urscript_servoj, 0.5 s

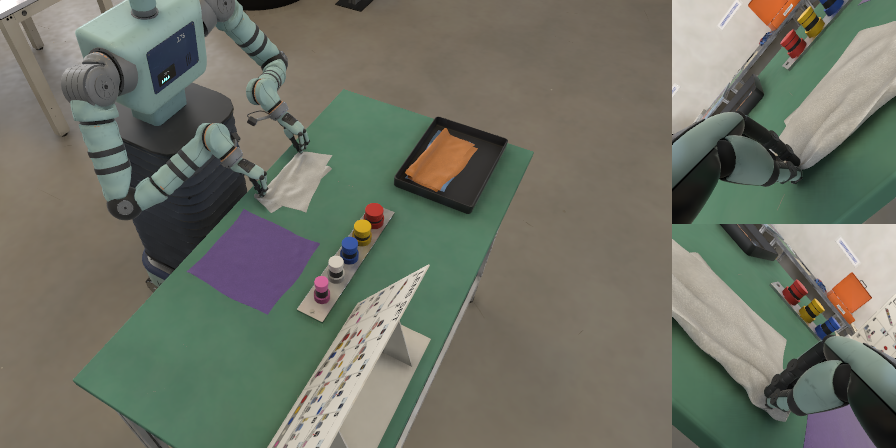R joints 22 25 -47 127 24 -109 91, 403 -85 24, 18 0 -98, 98 1 18, 0, tips 12 34 105, 19 38 104, 3 42 107. L joints 21 33 -45 130 27 -107 93, 401 123 24, 18 0 -98, -98 -1 -18, 0, tips 13 -36 105, 18 -47 106, 3 -42 105. Torso joints 256. Base. Camera 1101 -897 1103, -32 57 -76, 87 49 0
servoj([0.3778, 0.4389, -0.8158, 2.2121, 0.4195, -1.9079, 1.5898]) # right
rq_move(255) # right
set_thumb([0.012, 0.034, 0.105]) # right
set_index([0.019, 0.038, 0.104]) # right
set_middle([0.003, 0.042, 0.107]) # right
servoj([0.3586, 0.5790, -0.7933, 2.2740, 0.4659, -1.8675, 1.6295]) # left
rq_move(255) # left
set_thumb([0.013, -0.036, 0.105]) # left
set_index([0.018, -0.047, 0.106]) # left
set_middle([0.003, -0.042, 0.105]) # left
set_torso([0.256])
set_base([0.000, 0.000, 0.0000])

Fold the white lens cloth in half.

servoj([0.3714, 0.4364, -0.8146, 2.2132, 0.4262, -1.9158, 1.5878]) # right
set_thumb([0.013, 0.042, 0.102]) # right
set_index([0.017, 0.036, 0.103]) # right
set_middle([0.003, 0.040, 0.104]) # right
servoj([0.3536, 0.5787, -0.7898, 2.2753, 0.4759, -1.8698, 1.6288]) # left
set_thumb([0.013, -0.044, 0.103]) # left
set_index([0.017, -0.042, 0.104]) # left
set_middle([0.004, -0.042, 0.104]) # left
